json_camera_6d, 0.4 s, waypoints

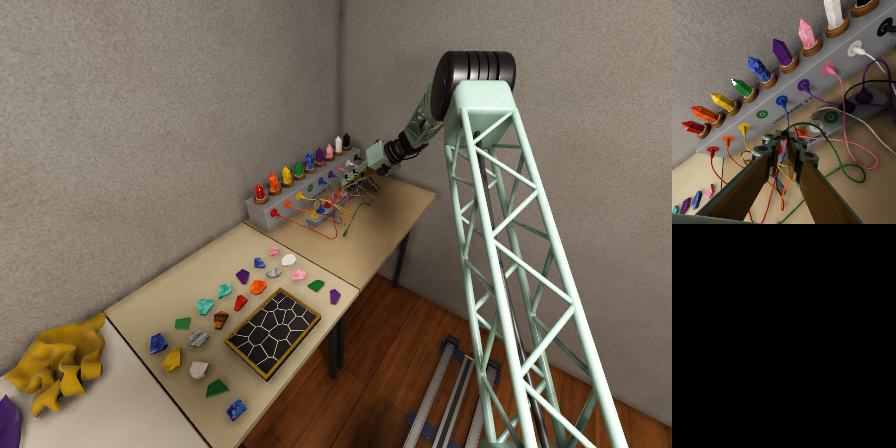R 50 -187 1204, -68 34 65, 73 21 65, 11. Base. Head -2 40. Camera 774, 0 -77 -64
{"arm": {"position": [0.050, -0.187, 1.204], "rotation": [-0.084, -0.915, 0.394, 0.728, 0.214, 0.651], "gripper": 0.011}, "base": [0.000, 0.000, 0.000], "head": [-0.036, 0.697]}

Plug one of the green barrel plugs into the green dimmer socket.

{"arm": {"position": [0.060, -0.239, 1.266], "rotation": [-0.513, -0.853, 0.092, 0.675, -0.335, 0.657], "gripper": 0.000}, "base": [0.000, 0.000, 0.000], "head": [-0.025, 0.700]}
